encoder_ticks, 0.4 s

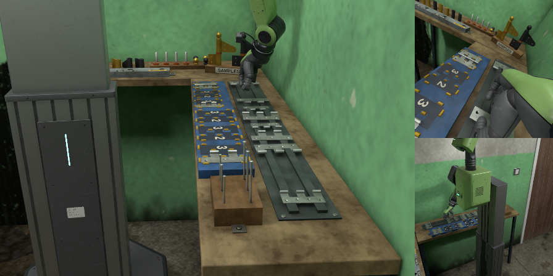R joints -61 52 64 37 62, 29 -507 46, -4 22 -98, 100 -6 -6, 21, tips 17 22 106, 17 72 108, 7 44 74, -10 40 66. Torso joints 929. Base. Camera -1244 -206 406, 92 -14 -37, -15 -99 0
1348,2639,2771,2464,2751,21,17,22,106,17,72,108,7,44,74,-10,40,66,929,0,0,2048

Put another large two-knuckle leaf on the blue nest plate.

1436,2591,2658,2479,2688,21,17,22,106,17,72,108,7,44,74,-10,41,65,929,0,0,2048
